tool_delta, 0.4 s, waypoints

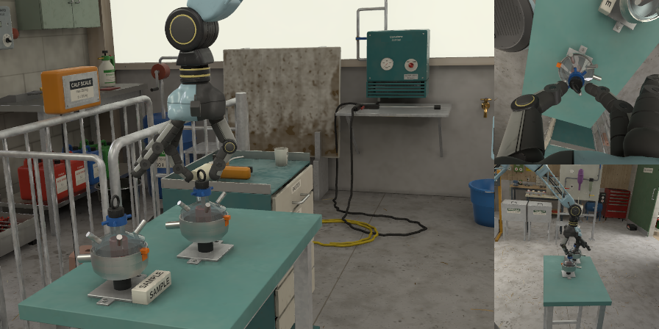R -104 287 1229, 0 100 1, -100 0 0, 30, tips 0 -28 176, 30 121 160, 0 25 178, -30 125 156. Camera 1302, -1 22 98, 100 4 0

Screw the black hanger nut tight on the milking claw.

R502500500500500426485t500507500i500503497m500491500r500499500
